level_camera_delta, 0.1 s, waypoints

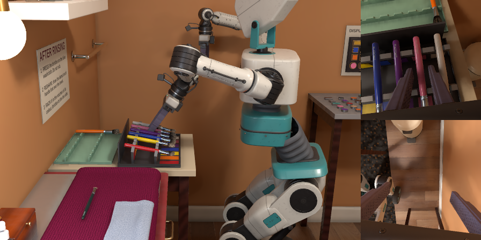R 122 366 2138, 0 100 0, 17 0 99, 128. L -111 525 1635, -56 83 0, 0 0 100, 33. Base. Camera 580, 0 28 96, 100 -1 0

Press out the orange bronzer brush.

L493468501500500500500 B500500500
